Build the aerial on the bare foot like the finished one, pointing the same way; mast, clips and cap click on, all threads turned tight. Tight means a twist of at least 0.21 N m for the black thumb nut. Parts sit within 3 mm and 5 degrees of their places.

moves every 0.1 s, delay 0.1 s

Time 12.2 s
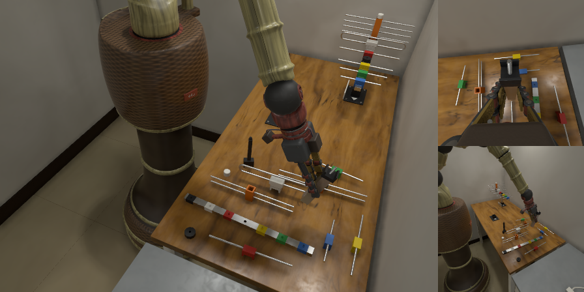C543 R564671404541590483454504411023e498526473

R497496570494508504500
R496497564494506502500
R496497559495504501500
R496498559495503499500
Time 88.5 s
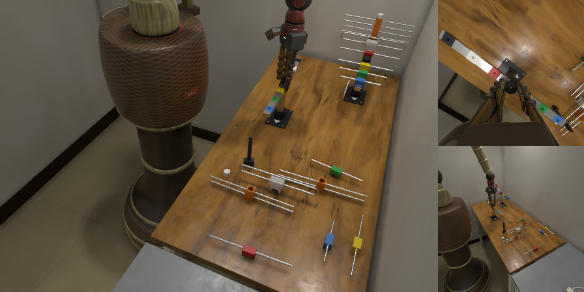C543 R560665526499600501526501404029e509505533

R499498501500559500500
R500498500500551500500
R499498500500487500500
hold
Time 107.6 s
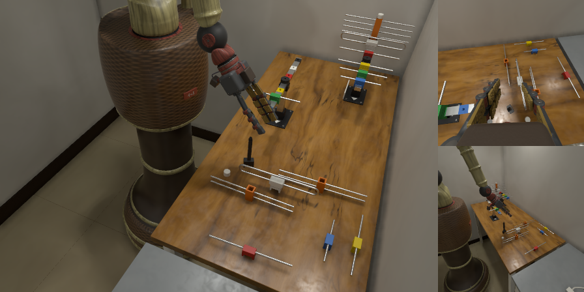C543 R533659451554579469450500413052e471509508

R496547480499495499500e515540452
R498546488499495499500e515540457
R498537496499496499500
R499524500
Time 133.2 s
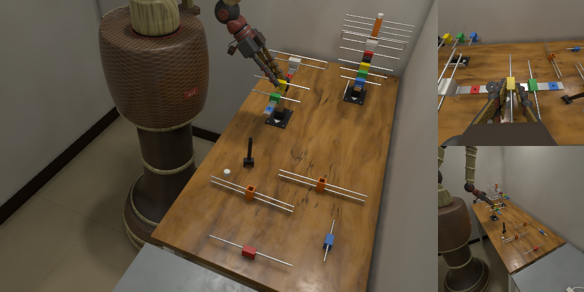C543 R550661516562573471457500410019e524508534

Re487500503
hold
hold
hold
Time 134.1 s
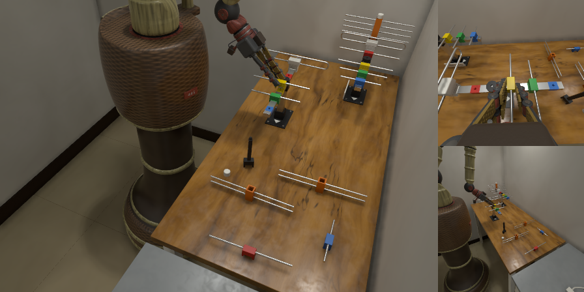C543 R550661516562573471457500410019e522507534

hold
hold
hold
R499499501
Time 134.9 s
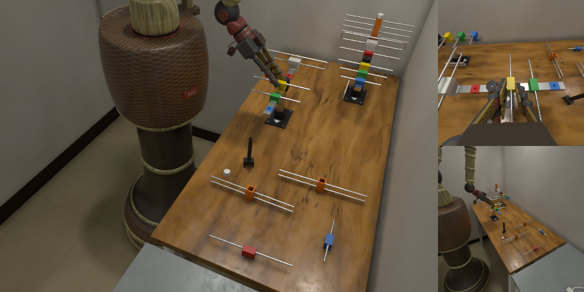C543 R551662516563573472459501409019e521508533

R498505500
R498505501
R498504500
R498504500500500501500
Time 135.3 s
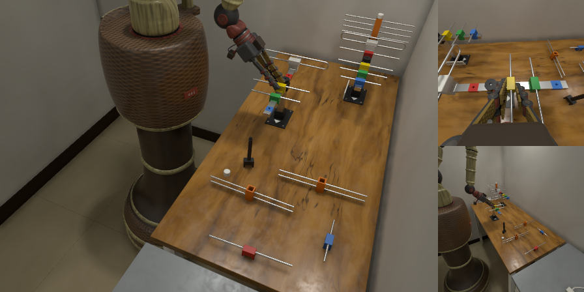C543 R551665516563573472459501409019e523511532

R497504500501500501500
R497505500501500502500
R496507500
R495509501501500504500
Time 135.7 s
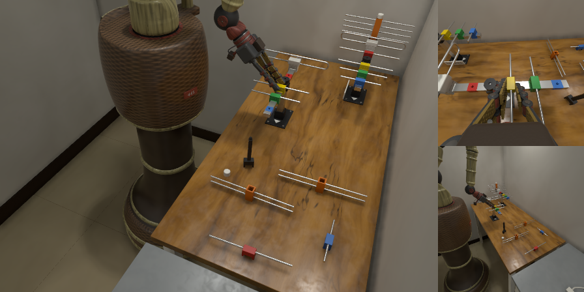C543 R550666516563573472459501409019e524513532

R495512501
R494514501502500505500
R493516501502500505500
R499499500500500500500
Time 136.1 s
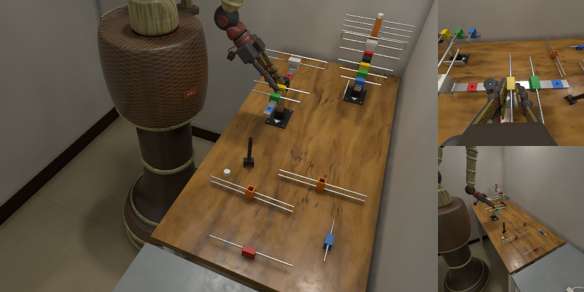C543 R550666515563573472458501409019e525513532

hold
hold
hold
R499499500
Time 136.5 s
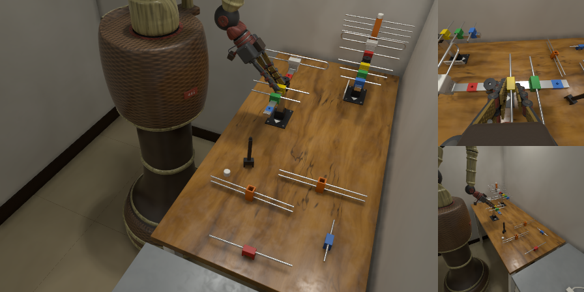C543 R551666515562573472458501409019e524513532

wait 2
R499497500
R499496500
R499495500
hold
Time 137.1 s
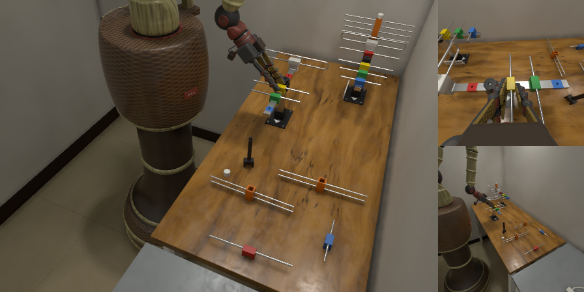C543 R551666515562573472458501409019e524512532

hold
R498498500
hold
R498498500500500500500
hold
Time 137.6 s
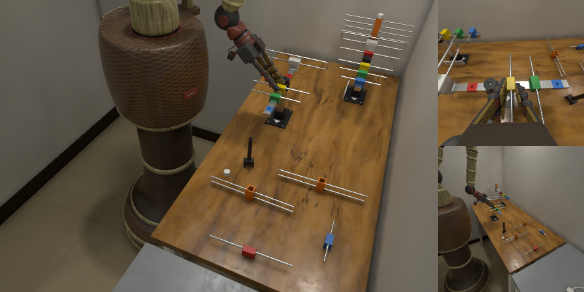C543 R551666515562573472458501409019e524513532

R499498500
hold
hold
hold
R499499500500500500513
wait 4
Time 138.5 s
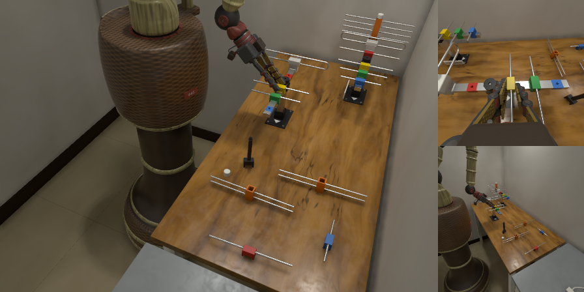C543 R551666515562573472458501409019e524512532

hold
hold
hold
hold
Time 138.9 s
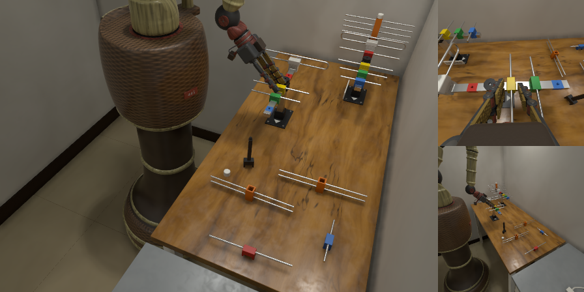C543 R551666515562573472458501409032e524512532

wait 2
R494489502500500499500
R491480503
R490471501e472471505
R492471497500501500500
R502478486503505499500
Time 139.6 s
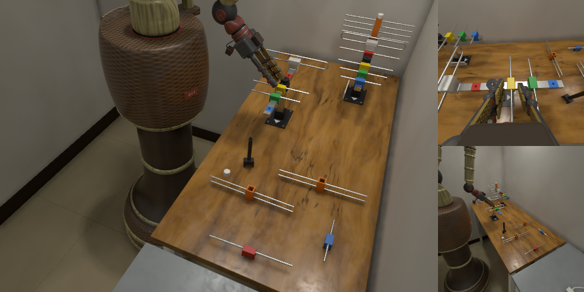C543 R548660516563573472458501409032e518506533

R511487478506508498500
R512496482506507498500
R505498492
hold
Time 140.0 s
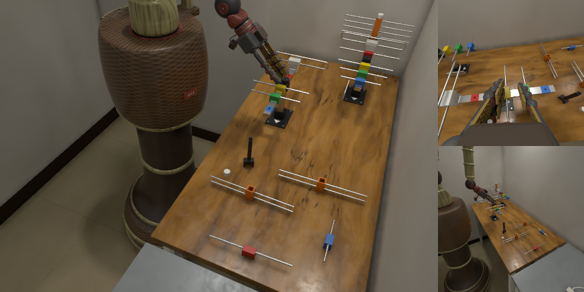C543 R551654510562573472451507413032e510499529

hold
hold
hold
hold
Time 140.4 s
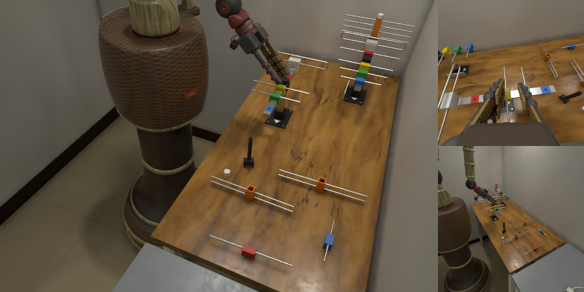C543 R551654510562573472451508413032e510499529

hold
R506499491503504499514
R520500471510511498500
R533501452517518497500
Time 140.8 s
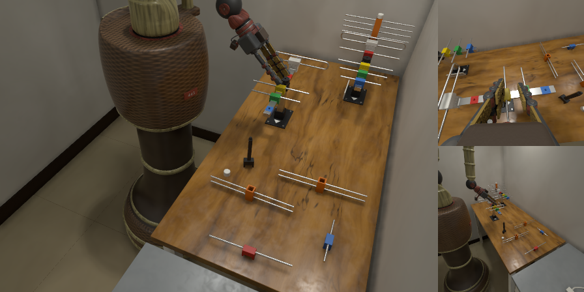C543 R552654509561574472450509414032e510499528

R540501441520521498500
R539502440520521500500
R536502442517519503500
R529505447514517505500
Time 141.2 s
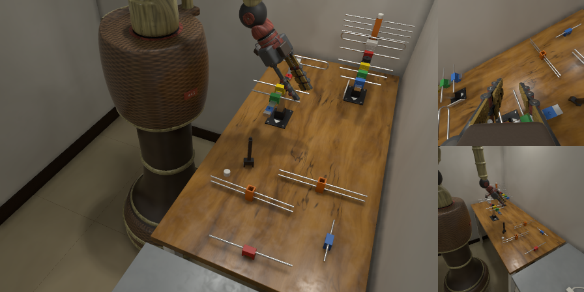C543 R567656488556579476430530435043e508499514

R521506454510515506500
R514509459507514507500
R512509460506513507500
R512515451504516510500
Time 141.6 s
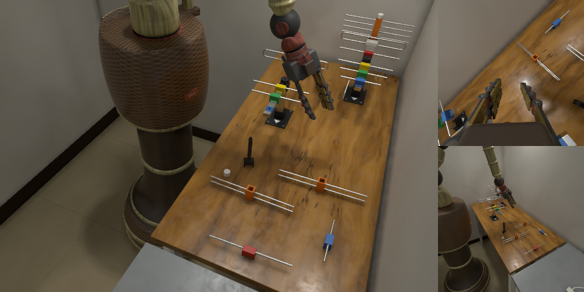C543 R578659468544587478416532457046e511502505

R511521439502520513500
R508526434499524516500
R502529422492528519500
R499533407485533520500
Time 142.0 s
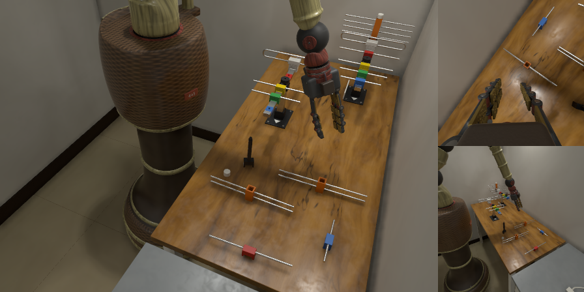C543 R583666453528594479406523476046e516512498

R498533414482530517500
R496531434482525512500
R494528444481521509500
R491527449480519506500
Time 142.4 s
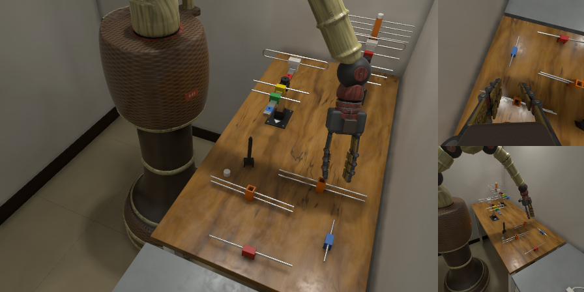C543 R583680420492590457401498514046e528540489

R491526452480517503500
R493521462484513501500
R495516475489508501500
R497507488494503500500
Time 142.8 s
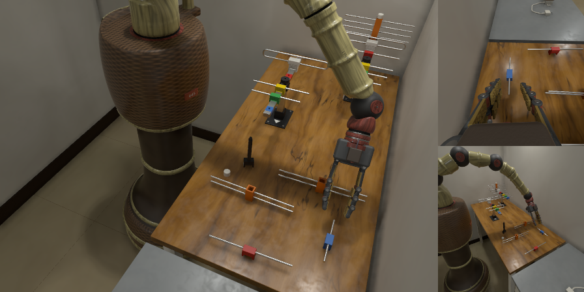C543 R580691400474577441408498539046e534565484

Re493531505
Re493524506
Re493524506
R500499501500500500500
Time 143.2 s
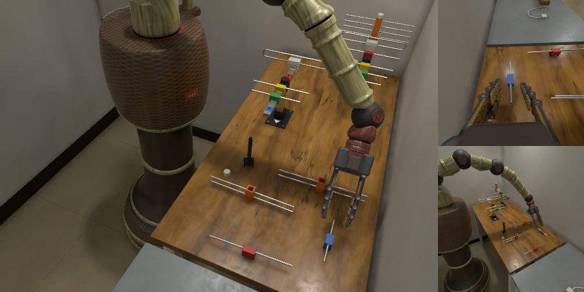C543 R580693397472573438409500541046e534570484

hold
R499499500
hold
hold
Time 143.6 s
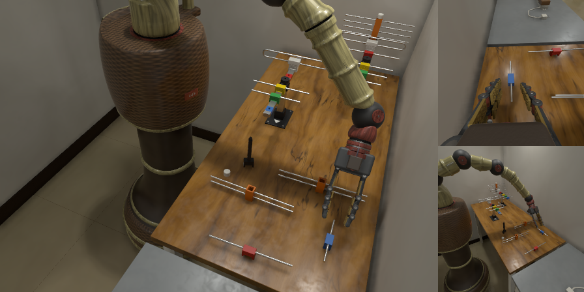C543 R580693397472573438409500541046e535571484

hold
R498497501
hold
hold
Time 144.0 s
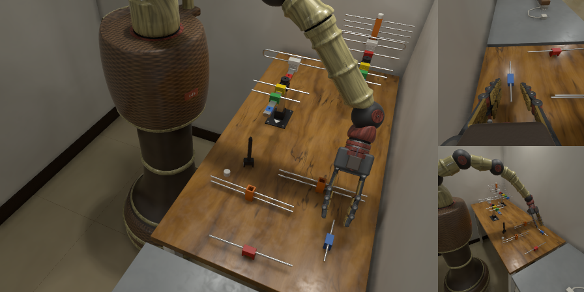C543 R580693397472573438409500541046e534571484

hold
R497504497
R495510492501500499500
R492517487
R492518484501500499491
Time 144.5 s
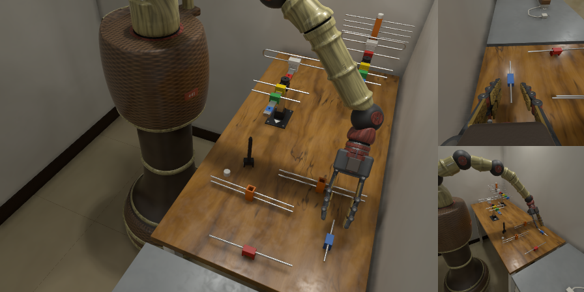C543 R580694397472573438409500541046e534573483

R491517486
R493511489
R496505495
hold
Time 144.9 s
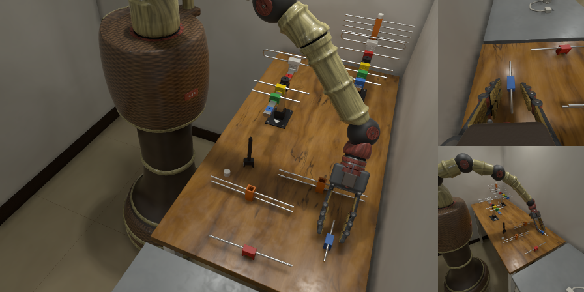C543 R577701391472574439409500542046e533580479

hold
R498498500500500500472
hold
hold
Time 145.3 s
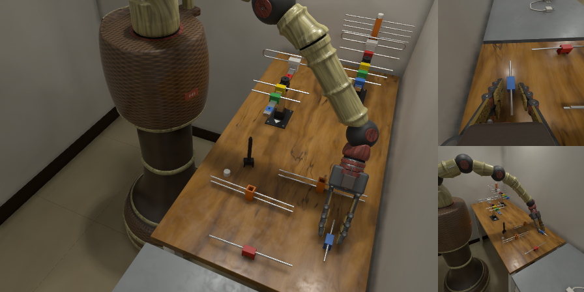C543 R577703390472574439409500542034e532581479

hold
hold
hold
hold
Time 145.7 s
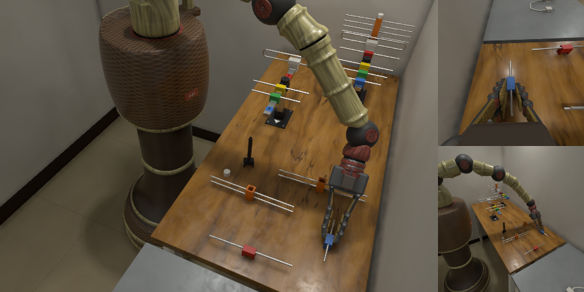C543 R577703390472574439409500542019e532581479

hold
hold
hold
R498490503
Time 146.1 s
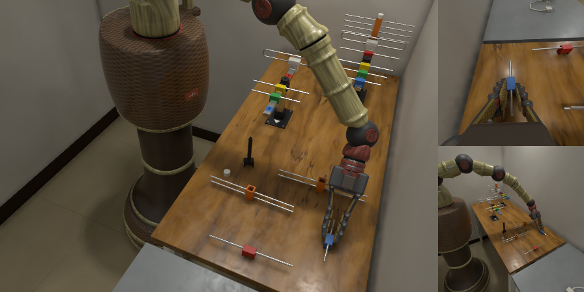C543 R577703390472574439409500542019e532581479

R498482506501499499500
R498474517507496499500
R496472528514493499500
R496472539521489499500
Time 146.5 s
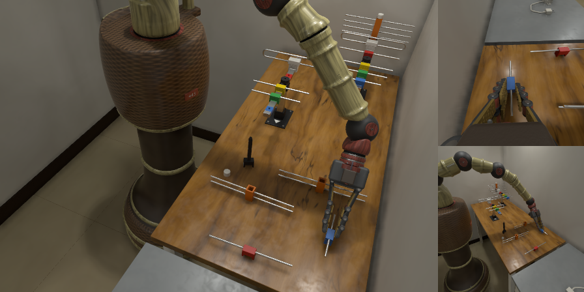C543 R577698392474576441408499539019e532573480

R496473544525486498500
R496475546526484496500
R495476546525482495500
R493476548523479493500
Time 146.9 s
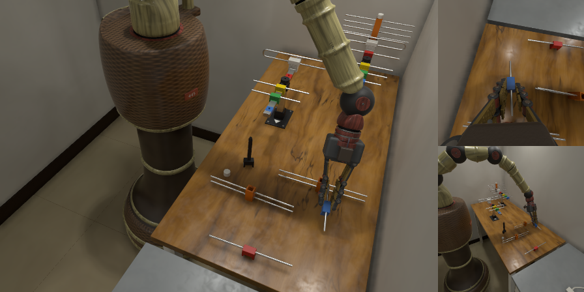C543 R576689407483589458403493523019e527549481

R490475551521476493500
R485473555518473493500
R481472559513471494500
R477473559504470494500
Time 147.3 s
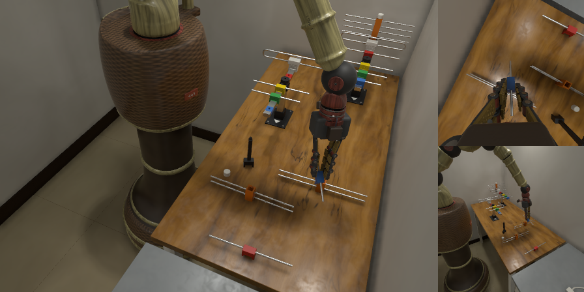C543 R573680426500599483400499492019e518529483

R474476556496471493500
R475480549488475490500
R478483541484479486500
R479486535482482485500
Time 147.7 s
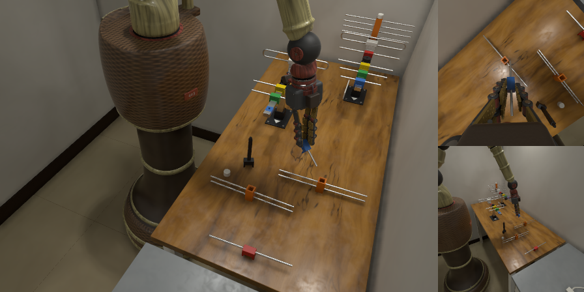C543 R562669451517597485414508450019e508512494

R478487533480483485500
R476486536479483486500
R473484541479482487500
R469482547483481491500
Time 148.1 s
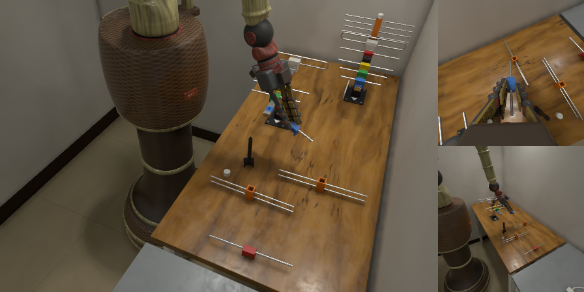C543 R554664464542585467430507429019e499506505

R467482550487480495500
R471488544494482497500e487495507
R478497535500486498500e492500497
R487505521503492498500e500506492
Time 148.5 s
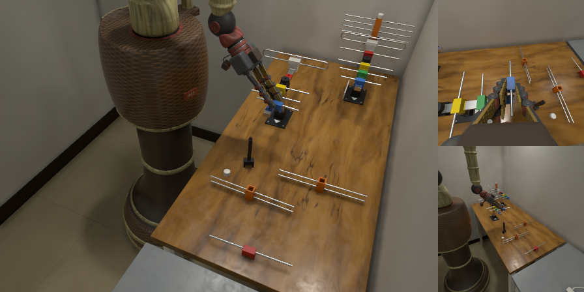C543 R541658483558573465451497413019e493503512

R494509510e505510492
R498507503
hold
hold
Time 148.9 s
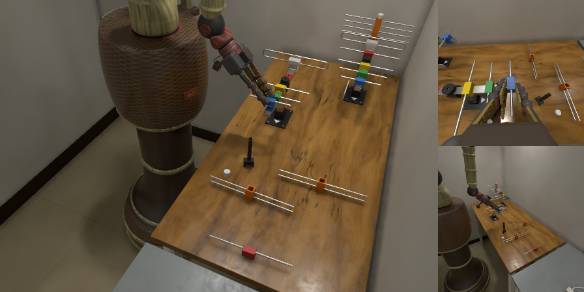C543 R538661488562573471457500410019e493506509

hold
hold
hold
hold
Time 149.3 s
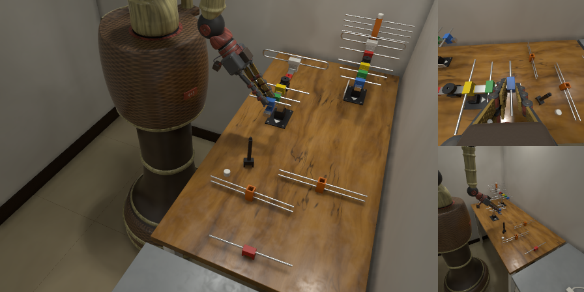C543 R537661488562573471457500410019e493506509

R500500499
hold
hold
hold
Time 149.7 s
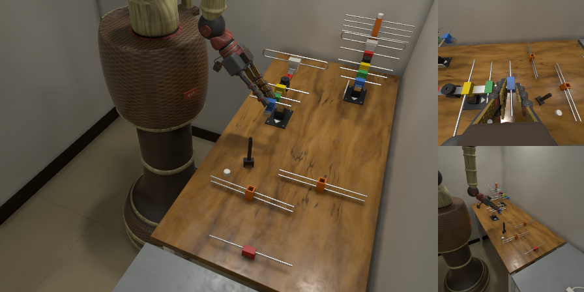C543 R538661488561573471457500410019e494506509

hold
R498500500500499501500
R498501500
R499503500500500501500
R499504500
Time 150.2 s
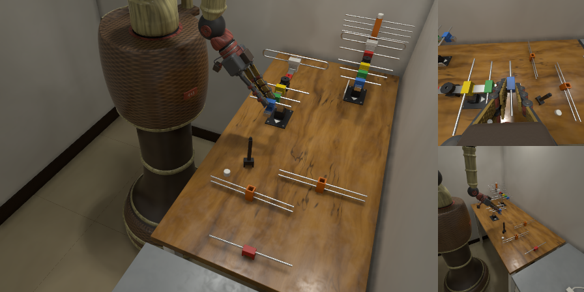C543 R538662488561574471458500409019e494507509

R499504500
R498504500
R498504500
R498505501
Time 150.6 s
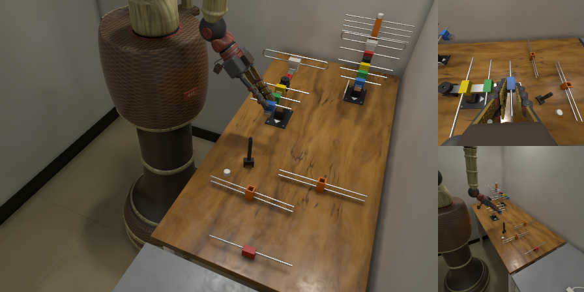C543 R538664488560574471457500410019e495508508

R497505501500500501500
R497504502
R496506502501500502500
R495508503502500503500
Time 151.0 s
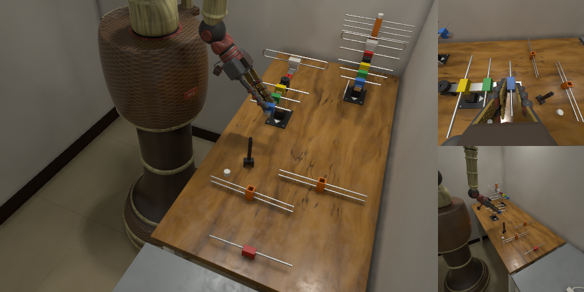C543 R538665488561574471457499410019e497510507

R495510503503500504500
R494512504
R494514504503500505500
R493516505
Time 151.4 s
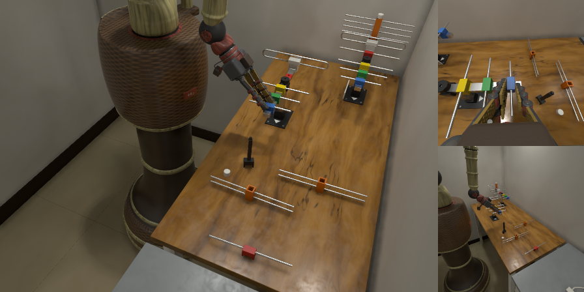C543 R538666488561574471457500410019e497511507

R492518506503500506500
R500499500500500500500
hold
hold
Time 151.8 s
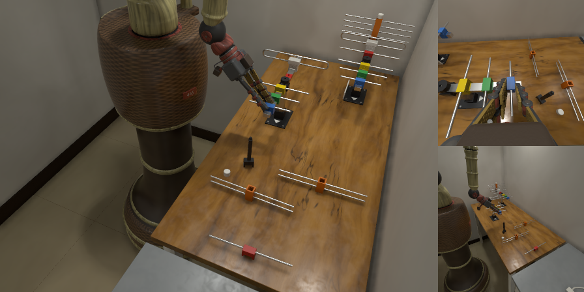C543 R538666488561574471457500410019e497511507

R499500500
hold
hold
R499498500
R499497500
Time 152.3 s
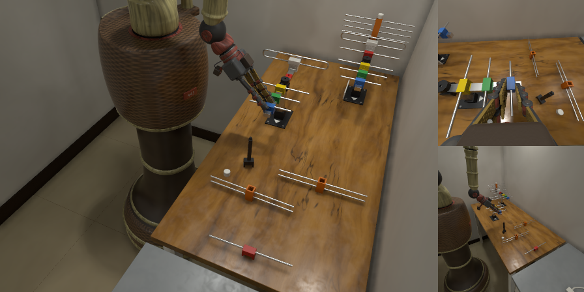C543 R538666488560574471457500410019e497510507

R499496500
hold
hold
R498498500500500500500
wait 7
R499498500500500500513
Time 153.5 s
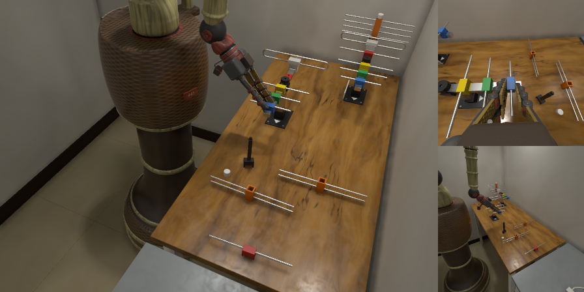C543 R538666488560574471457499410019e496510508

hold
hold
hold
hold
hold
